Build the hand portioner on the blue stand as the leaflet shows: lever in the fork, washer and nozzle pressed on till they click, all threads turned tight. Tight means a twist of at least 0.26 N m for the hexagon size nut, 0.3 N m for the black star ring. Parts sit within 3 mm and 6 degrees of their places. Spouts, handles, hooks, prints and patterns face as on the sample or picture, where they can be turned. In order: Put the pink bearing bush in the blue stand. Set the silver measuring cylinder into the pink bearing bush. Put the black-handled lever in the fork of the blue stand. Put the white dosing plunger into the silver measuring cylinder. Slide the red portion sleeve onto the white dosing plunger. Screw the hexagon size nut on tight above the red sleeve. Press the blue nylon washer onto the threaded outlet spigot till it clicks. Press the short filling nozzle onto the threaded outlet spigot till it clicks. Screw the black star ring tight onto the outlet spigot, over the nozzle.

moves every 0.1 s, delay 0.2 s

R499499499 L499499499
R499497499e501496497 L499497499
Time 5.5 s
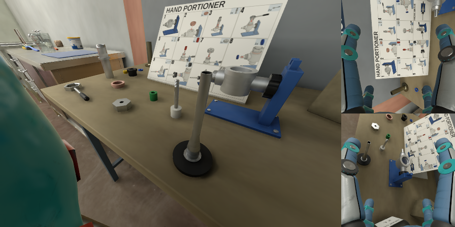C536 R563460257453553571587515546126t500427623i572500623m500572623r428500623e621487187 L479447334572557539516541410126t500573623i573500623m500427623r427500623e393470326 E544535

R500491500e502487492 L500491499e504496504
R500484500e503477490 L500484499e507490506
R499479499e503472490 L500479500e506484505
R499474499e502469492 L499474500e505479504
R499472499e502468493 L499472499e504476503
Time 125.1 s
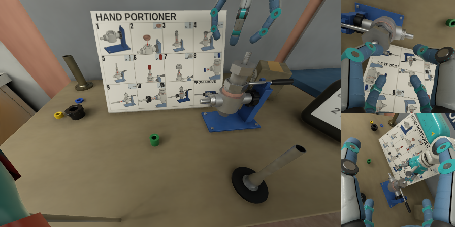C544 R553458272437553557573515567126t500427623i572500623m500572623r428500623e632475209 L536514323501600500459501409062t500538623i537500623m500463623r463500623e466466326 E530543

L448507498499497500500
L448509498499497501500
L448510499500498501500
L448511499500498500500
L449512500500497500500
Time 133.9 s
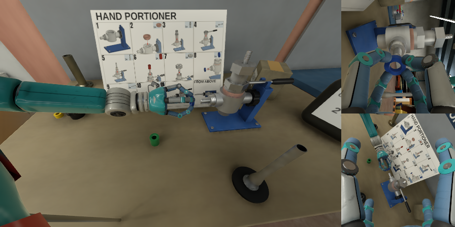C544 R553458272437553557573515567126t500427623i572500623m500572623r428500623e632475209 L519557321599503513494424565025t500516622i522500623m500477622r484500622e401531292 E530543

Li477497488m502522489r513497494
L501498499i477497488m502522489r513497494
L504498500i477497488m502522489r513496494
L506498501501500499500i477497488m502523489r513496494
L506498501t500489495i477497488m502523489r513496494
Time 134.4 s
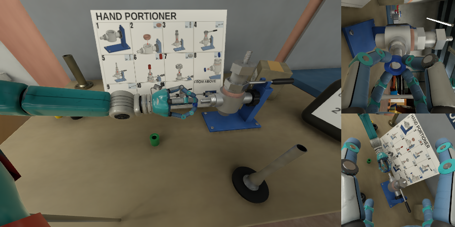C544 R553458272437553557573515567126t500427623i572500623m500572623r428500623e632475209 L520557321599502513493426567025t500516622i522500623m500477622r484500622e403532292 E530543

L506498500i477497488m502523489r513496494
L506499500i477497488m502523488r513496494
L506499500i477496487m502523488r513496493
L509499500i477496487m502523488r513496493
L512499501t500488494i476496487m502524487r515496493
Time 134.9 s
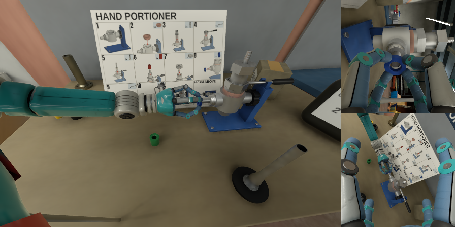C544 R553458272437553557573515567126t500427623i572500623m500572623r428500623e632475209 L524557322599501513492426566025t500516622i522500623m500477622r483500622e406533292 E530543

L513499501i476496487m502524487r515496493
L512499501i476496487m502524487r515496493
L510499501i476496487m502524487r515496493
L508499500i476496487m502524487r515496493
L508499500t500487493i475496486m502525487r516496492
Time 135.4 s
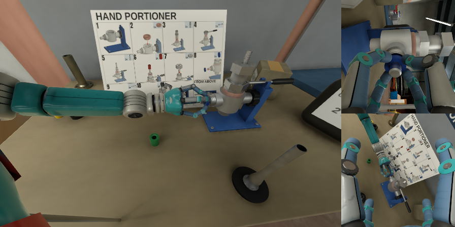C544 R553458272437553557573515567126t500427623i572500623m500572623r428500623e632475209 L530557322599501513492426566025t500516622i522500622m500478622r483500622e411534294 E530543

L511499501t500485492i472496484m502527485r519496490
L513499501t500483490i470496482m502529483r521496488
L514499501t500482490i472500485m500527486r524500485
L514499501
Lr523500486
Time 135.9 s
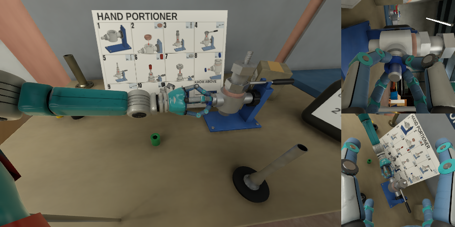C543 R553457272437553557573515567126t500427623i572500623m500572623r428500623e633475210 L532557323599501513492425566025t500516622i522500622m500478622r484500621e414535294 E530543

hold
L513499501499500500500
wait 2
L509499501
L505499500
L501500499
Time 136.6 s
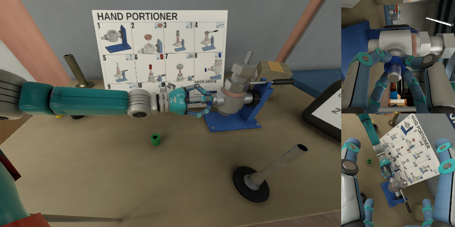C543 R553457272437553557573515567126t500427623i572500623m500572623r428500623e633475210 L532557323599501513492426566024t500515622i522500622m500478622r484500621e414535295 E530543

L499500499
L498500499
L497500499
hold
hold
hold
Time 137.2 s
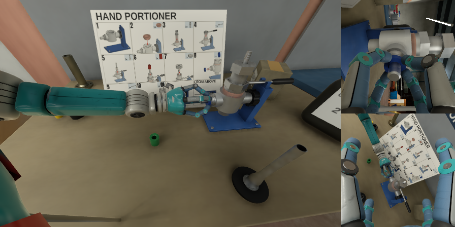C544 R553458272437553557573515567126t500427623i572500623m500572623r428500623e632475209 L531557323599501513492426567025t500515622i522500623m500477622r485500621e412534294 E530543

L498500499t500491495i484500493m500515494r512500494
L499500499t500500499i499500500m500501500r501500500
Lt500501500i501500500m500499500r499500500
Lt500502500i502500500m500497500r498500500
Lt500503500i503500500m500496500r497500500
Lt500508500i505500500m500494500r494500500
Lt500509500i506500500m500496500r492500501
Lt500507500i502500500m500499500
Lt500503500i499500500m500502500
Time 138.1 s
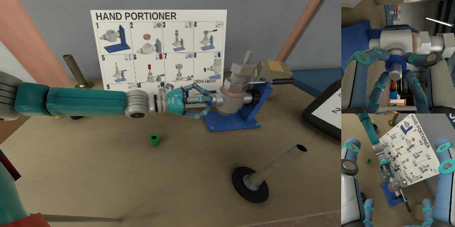C544 R553458272437553557573515567126t500427623i572500623m500572623r428500623e632475209 L531557322599501513492426567037t500523623i527500623m500472623r479500622e412534294 E530543

hold
L500498500
hold
L500498500
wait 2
R509503497500502496500 L492498498500500501500t500505500i505500500m500495500r494500500
R519508494500505493500 L484497496499500503500t500506500i507500500m500493500r493500500
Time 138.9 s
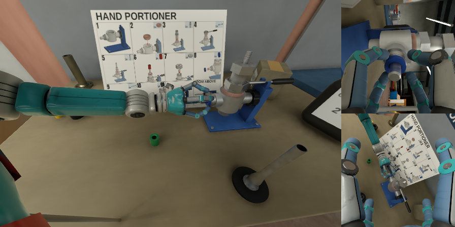C544 R553458272437553557573515567126t500427623i572500623m500572623r428500623e632475209 L531557323599501513492426567041t500527623i527500623m500473623r474500623e412534294 E530543

R527512491500507490500 L480494493496500507500
R534515490500508487500 L480490489495500511500
R538515490500509485500 L485486485493499514500
R540515489500509485500 L491483482492499516500
R540515488499509485500 L499480481492499516500e496480518
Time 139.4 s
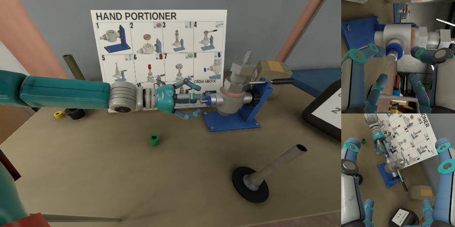C543 R567464269454563563582501558126t500427623i572500623m500572623r428500623e635474198 L522555319598515513502430571053t500533623i533500623m500467623r467500623e403529296 E530543

R540514489499509485500 L504479480492498517500e507485519
R540513489499509484500 L508480479493498517500
R541513490499509484500 L511481479493498517500
R541512490499509485500 L513481480492497517500
R541513489498509485500 L515482480493496518500
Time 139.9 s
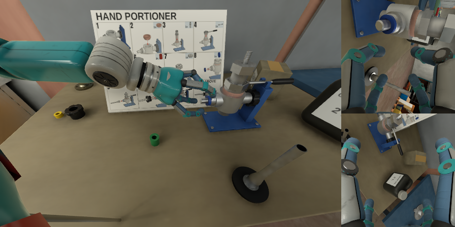C543 R591473263486573567587477543126t500427623i572500623m500572623r428500623e636470179 L523545308588547511519445581054t500533623i534500623m500466623r467500623e403519305 E530543

R540514489498509485500e495496474 L516484480494496518500
R540516489498510485500e494496476 L516484480493496517500
R539517489498510485500 L517485480493496517500
R538518490498509484500 L518487480494496518500
R536521491497509485500 L518488480495495518500
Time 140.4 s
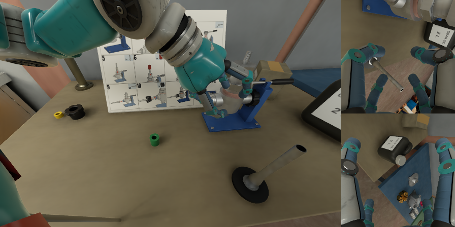C544 R614482257519575564584453529126t500427623i572500623m500572623r428500623e633467163 L531537297567574509528464589054t500533623i534500623m500466623r467500623e427516317 E530543

R535524491497509485500 L519490480495495517500
R532526491497509485500 L520492480495495517500
R528526492497508487500 L519493479496495517500
R522523494498507489500 L519496477496494518500
R515519495498506491500 L519499477496494518500e547477487
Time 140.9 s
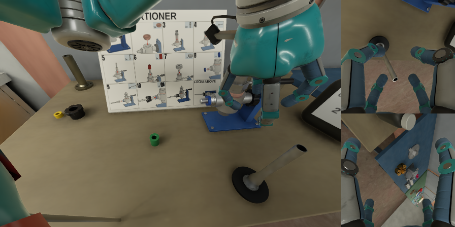C544 R634495252550568553571432520126t500427623i572500623m500572623r428500623e631466155 L541532285539592505528483595054t500533623i534500623m500466623r467500623e459508318 E530543

R507510497499503495500 L517500477496495517500e542471488
L515500478497495515500e537474485
L512500481498495513500e530478485
L508499485499496510500e522482488
R500499500 L504499492499498505500e512488494
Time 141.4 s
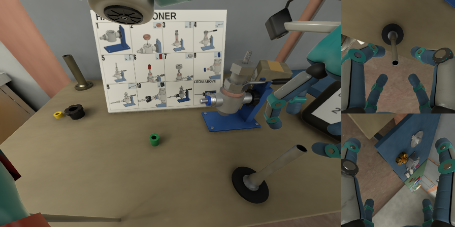C544 R640502250560563548565426517126t500427623i572500623m500572623r428500623e632471156 L550532273507600501521498598054t500533623i534500623m500466623r467500623e484495310 E530543

L501499497e503496499
hold
R499498499
L500499500t500497500i496500500m500503500r504500500
L500504500t500496500i495500500m500504500
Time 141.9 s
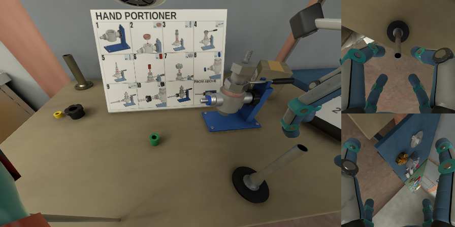C544 R641502250560564548565426517126t500427623i572500623m500572623r428500623e632471156 L552532270500600500518500598054t500533623i534500623m500466623r467500623e491490307 E530543

L499510500i495500500r504500500
L499518499t500496500i495500500m500504500r504500500
L500526499t500496500i495500500m500504500r504500500
L500529499i495500500m500504500r504500500
L500529500t500496500i495500500m500504500r504500500
